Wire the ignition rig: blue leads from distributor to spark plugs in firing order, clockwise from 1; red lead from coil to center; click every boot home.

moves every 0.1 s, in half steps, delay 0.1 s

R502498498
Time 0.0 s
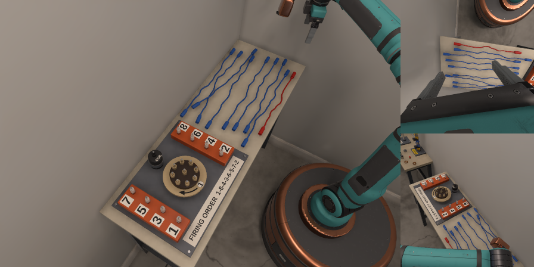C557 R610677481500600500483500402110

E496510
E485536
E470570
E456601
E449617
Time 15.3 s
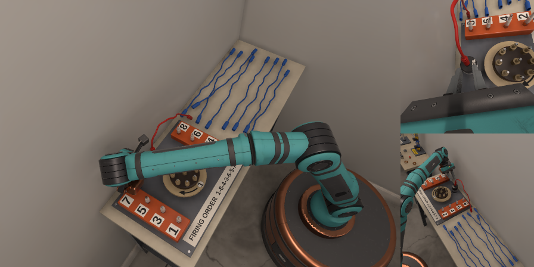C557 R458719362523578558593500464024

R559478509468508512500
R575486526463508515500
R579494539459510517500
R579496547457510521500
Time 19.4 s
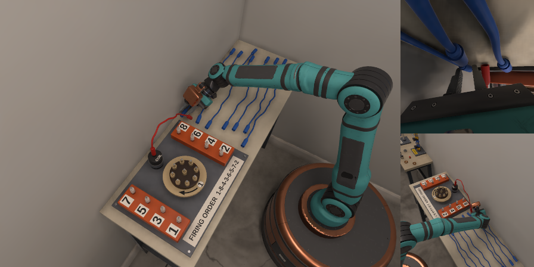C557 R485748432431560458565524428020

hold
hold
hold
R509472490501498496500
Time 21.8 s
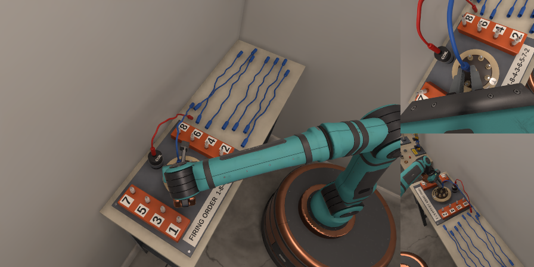C557 R485718349488579560598500519015

R479500512508488502500
R481504549504494501500
R483510562
R490516549
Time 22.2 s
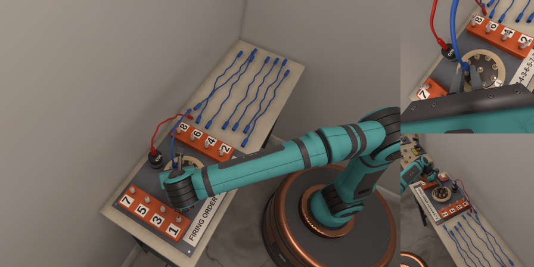C557 R481720355485577562597500524015

R495516528
R500510510
hold
hold
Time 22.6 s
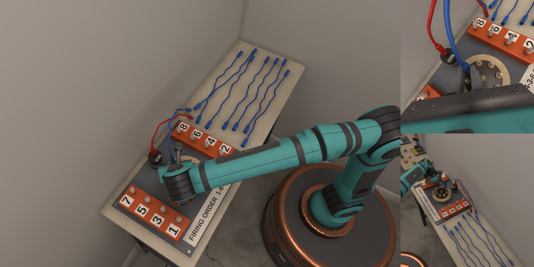C557 R480722357485577562597500524015

hold
hold
hold
R503498505
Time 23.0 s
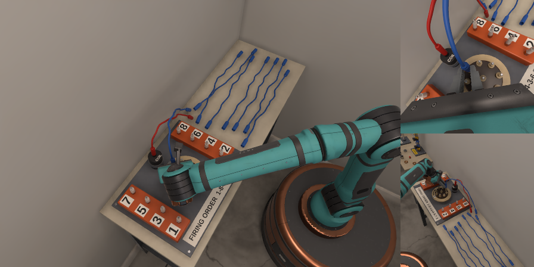C557 R480722357485577562597500524015

hold
hold
R503496503
hold
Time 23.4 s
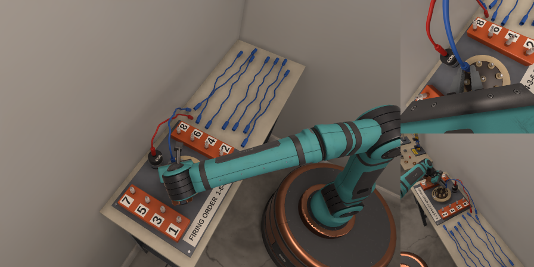C557 R480722358485577562597500524015

hold
R501500502
R501504502
R501508502
R502510500
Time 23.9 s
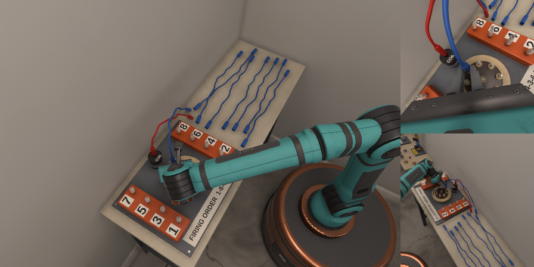C557 R480723358485577562597500524015

R502510500
R502510500
R501510502
R501510502
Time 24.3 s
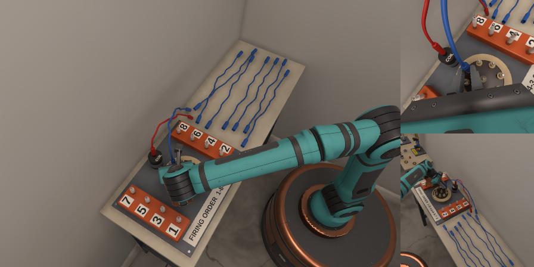C557 R480726358485577562597500524015

R501510502
R504510501
R503514503
R503518503
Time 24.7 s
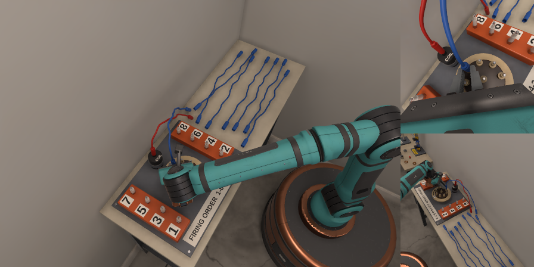C557 R480726358484576563597500524015

R501520504
R501520504
R501524504
R500528506
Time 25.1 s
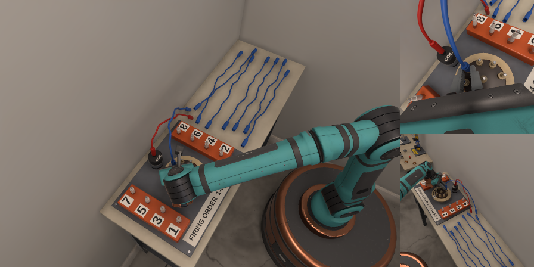C557 R480727358484575564597500524015

R500530506
R500530506
hold
hold
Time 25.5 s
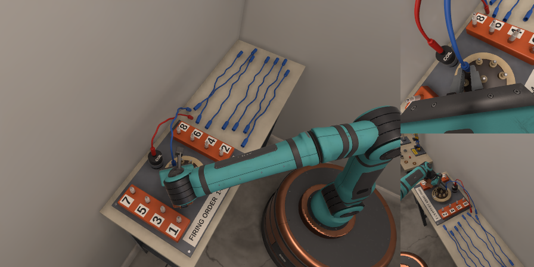C557 R480728358484575564597500524015

hold
R501510502
R504500501
R504496501
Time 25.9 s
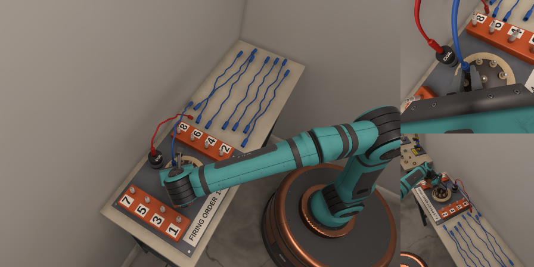C557 R480728358484576564597500524015

R504492501
hold
hold
hold
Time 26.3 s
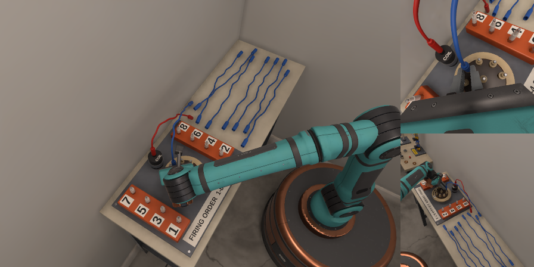C557 R480728358485577562597500524015

R504496501
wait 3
R504496501500500500510
R504496501500500500509
hold
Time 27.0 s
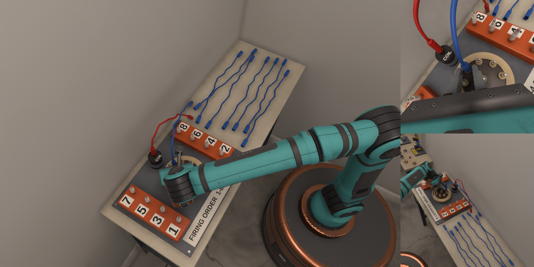C557 R481728358484577562597500524024

hold
R500496498
R507478479
R512458460
R519446449498504500500
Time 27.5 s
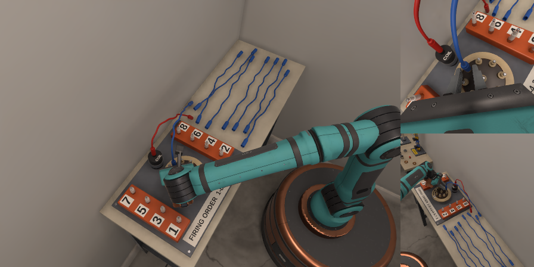C557 R481727356484577562597500524024

R525446457496514499500
R533452483488538499500
R542458516480562500500
R547462548471586501500
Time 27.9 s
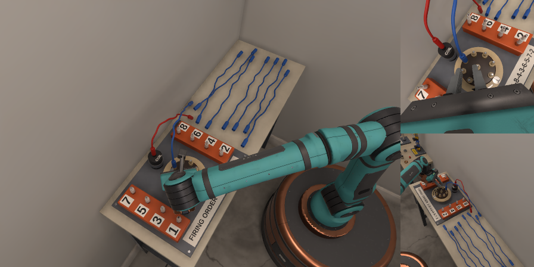C557 R485718350492579561599501512024

R550466569468600504500
R547468579467608510500
R543470582469610515500
R537470584472610520500
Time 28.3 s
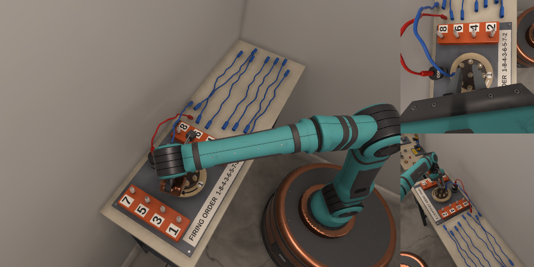C557 R493712361520590540589501454024

R533470588474610523500
R530476591482610524500
R530484593487610526500
R529494596494610524500
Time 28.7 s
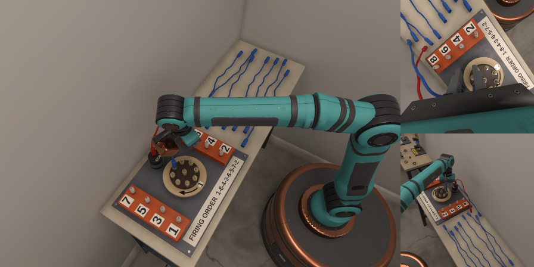C557 R498708376523597511541500409024

R527502599498612523500
R525510604503612519500
R524518606504612516500
R525522609504610513500
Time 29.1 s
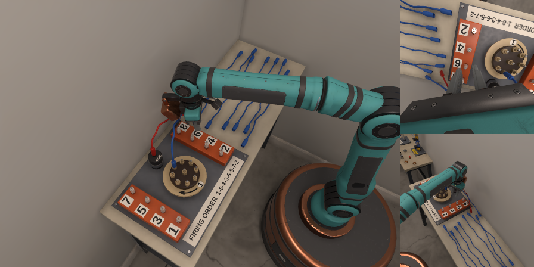C557 R503709394513599497474500403024

R525526610505610513500
R522526612505610513500
R521526612504610515500
R520526614505608518500
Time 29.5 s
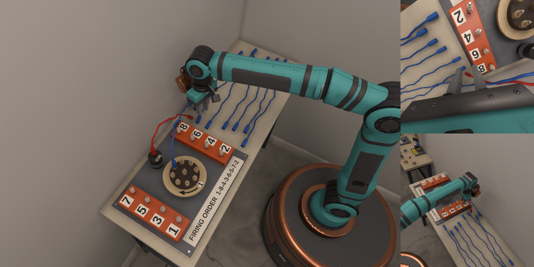C557 R507714413501600494420497441024

R520526616506608520500
R517526617507608525500
R512526618510608527500
R505536611514606527500
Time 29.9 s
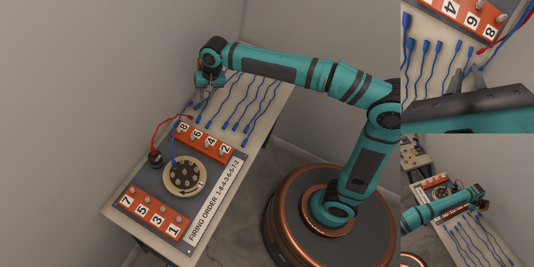C557 R510719434486599500401486502024

R496544599518598522500
R486554570517576516500
R479552542514550511500
R479544515508526507500
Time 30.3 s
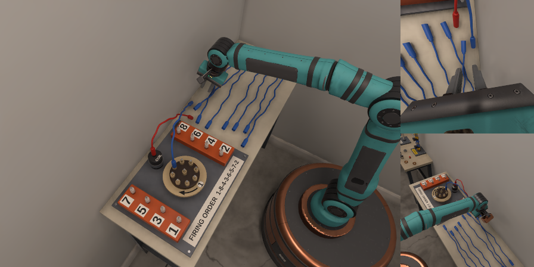C557 R509727450479596518419472552024

R484526501504512502500
R492512496
R498504497
hold
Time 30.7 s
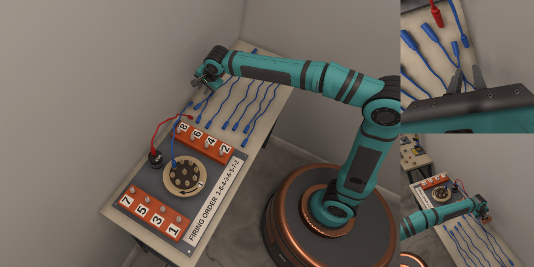C557 R506732451479595522424470558024

hold
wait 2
R501496494
hold
R501498494
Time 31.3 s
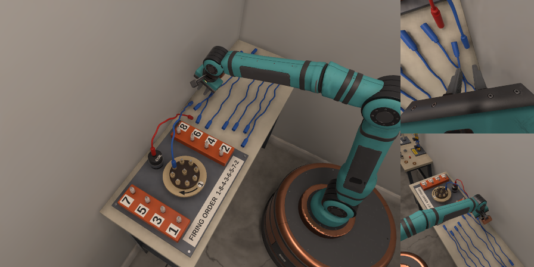C557 R506732451479595522424470557024

R500498497
hold
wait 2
R490510490512504503500
R476522485525506506500
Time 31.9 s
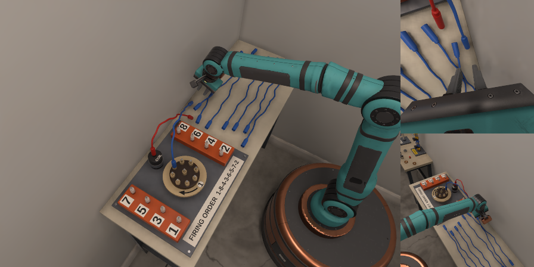C557 R506732451479595524424469557024

R463540478526506508500
R455550481519504505500
R456558485
R460558487503500500500
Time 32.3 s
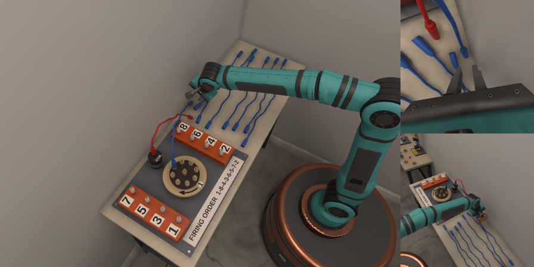C557 R498741448477590536427460555024

R471542492
R482526493
R492510496
R498502497500500500496
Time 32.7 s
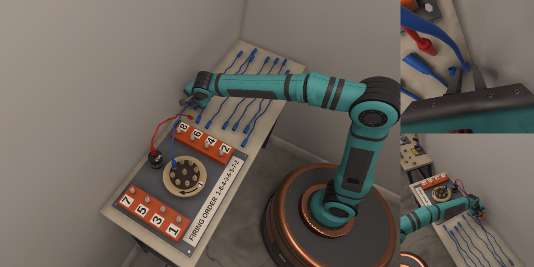C557 R494747447477590536427459555024

R500500497
hold
hold
R502496499501500502480
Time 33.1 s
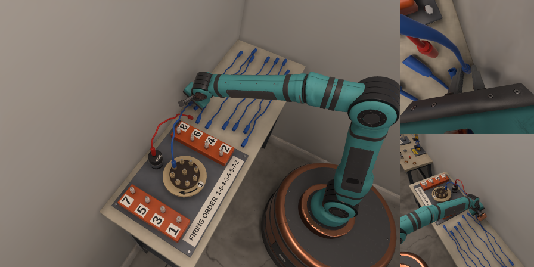C557 R494748446477590536427460555020

hold
hold
R502498499500500500500
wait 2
R514474495497498500500
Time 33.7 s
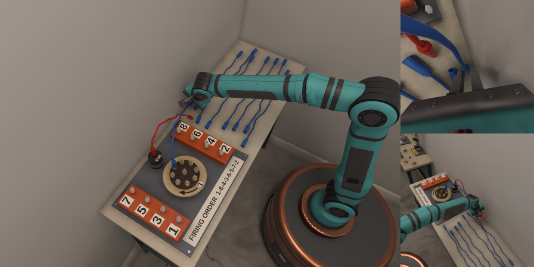C557 R494748446477590536427459555016

R526452488489496498500
R534430465473490498500
R529428436455486494500
R515436406440482493500
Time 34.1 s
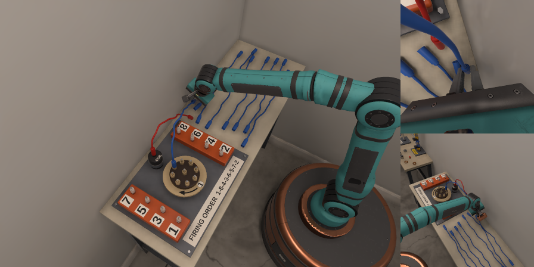C557 R499737440477596519423471557016

R504442388430480492500
R497444371423480500500
R497440362421482507500
R501434358427486517500
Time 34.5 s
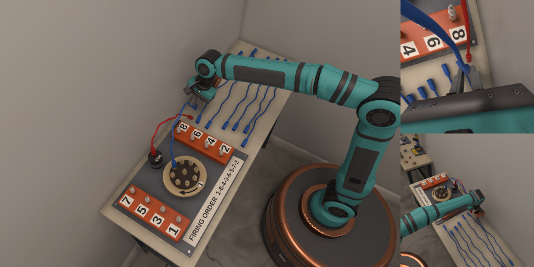C557 R499729421478595479417493556016

R504432362435488525500
R501444377447492525500
R495466399461494520500
R488494427
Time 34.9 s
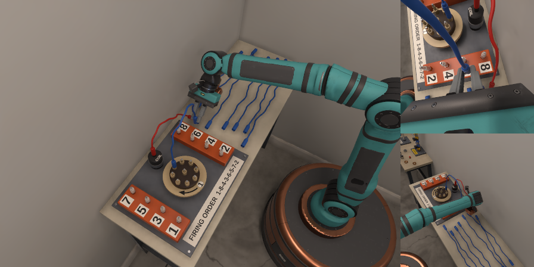C557 R498720398468578447415500552016

R485518453
R489526474
R496524489498500501500
hold
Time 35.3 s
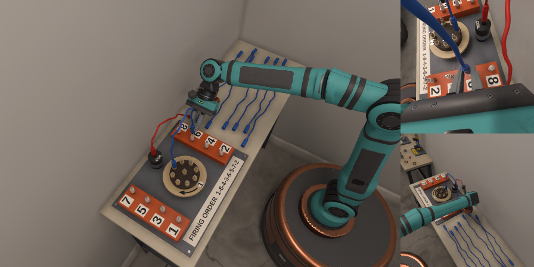C557 R496723394467577445414500551016

R502504499
hold
hold
R502500499
R502504499
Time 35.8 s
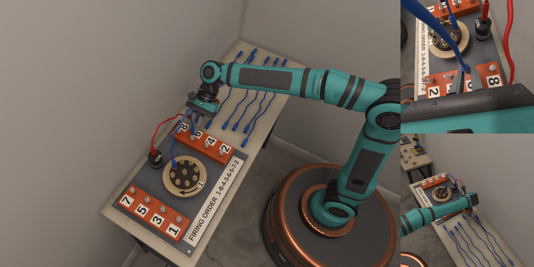C557 R496724394467576445414500552016

R502510499
R501512497
R501512497
R502510499503500501500
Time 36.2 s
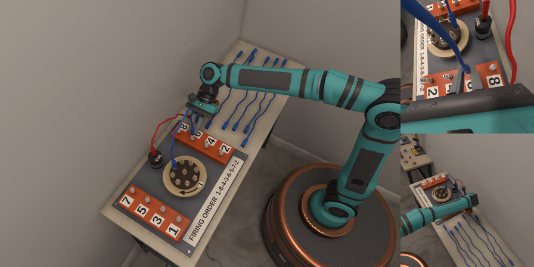C557 R496727393467576444414500552016

R502510499
R503510498
R503510498
R502512499
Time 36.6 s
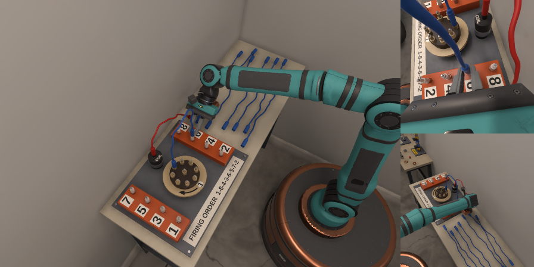C557 R496728394466577445414499552016

R501514497
R501516497
R500516496
R500520496
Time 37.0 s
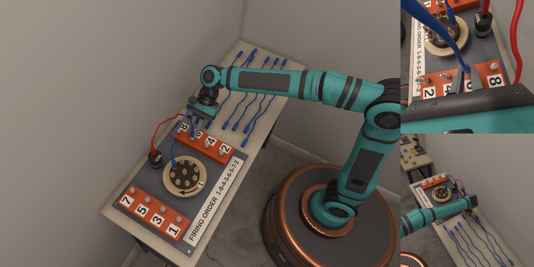C557 R496730394466576445414499552016

R500524496
R499528494
R499528494
hold
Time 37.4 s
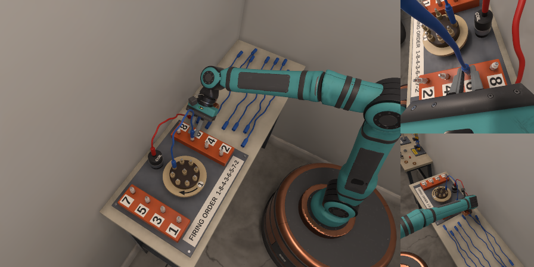C557 R496731394466576445414499552016

hold
R501510495
R501500497
R503496498
R503494498
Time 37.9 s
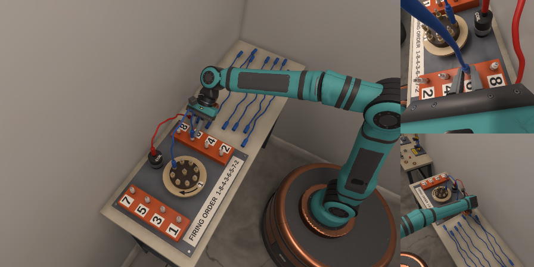C557 R496731394466576445414500552016

R502492496
hold
hold
R503496498
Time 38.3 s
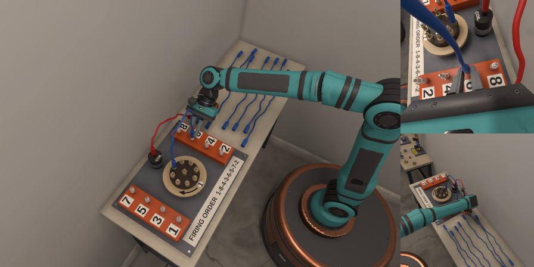C557 R496731394466577446414499552016

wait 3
R502496499500500500510
R502496499500500500508
hold
R502498499
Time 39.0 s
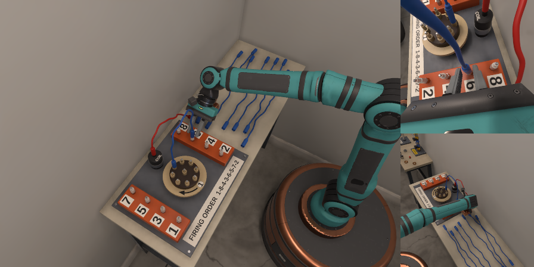C557 R496730394466577446414499552024

R506490506
R515472521
R525456538500498500500
R533450548503492498500
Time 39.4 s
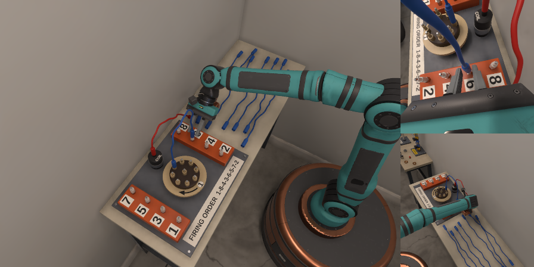C557 R498728396466577446414499552024

R534458549509480495500
R533472548523458489500
R532488542538434486500
R528500536550414488500
